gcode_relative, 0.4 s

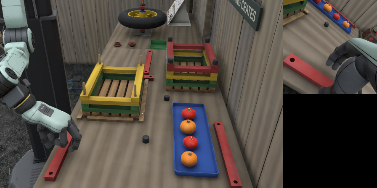R 578 115 899, 0 0 -100, 32 95 0, 56, tips 19 19 148, 31 94 150, 8 94 150, -14 48 80. Base. Camera 1282 199 1483, -83 21 -52, 25 97 0

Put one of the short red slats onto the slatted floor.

G91 G1 X-1.5 Y-0.8 Z-27.0 A0.0 B0.0 C0.0 S28.1
M100 (thumb) 0.1 12.9 0.1
M100 (index) 0.0 -14.4 0.0
M100 (middle) 0.0 -13.9 0.0
